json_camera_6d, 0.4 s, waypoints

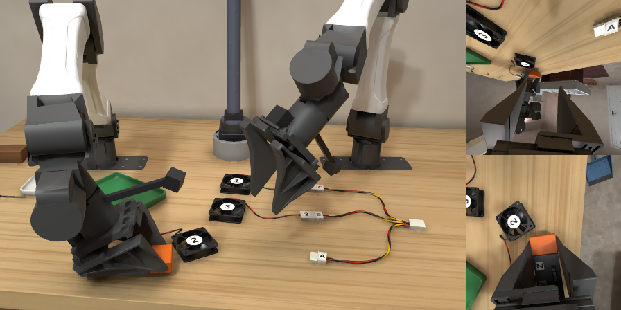R -106 149 674, 43 77 47, 11 47 -88, 44. L 54 66 699, -64 76 -4, 47 36 -80, 60. Camera 1240, 0 -91 -41
{"right": {"position": [-0.106, 0.149, 0.674], "rotation": [0.896, -0.430, -0.113, 0.115, 0.468, -0.876], "gripper": 0.044}, "left": {"position": [0.054, 0.066, 0.699], "rotation": [0.600, 0.533, 0.597, 0.475, 0.363, -0.802], "gripper": 0.060}}

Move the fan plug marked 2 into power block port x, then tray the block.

{"right": {"position": [-0.088, 0.095, 0.720], "rotation": [0.763, -0.603, 0.234, 0.534, 0.383, -0.753], "gripper": 0.034}, "left": {"position": [0.053, 0.066, 0.699], "rotation": [0.600, 0.533, 0.596, 0.475, 0.363, -0.802], "gripper": 0.060}}
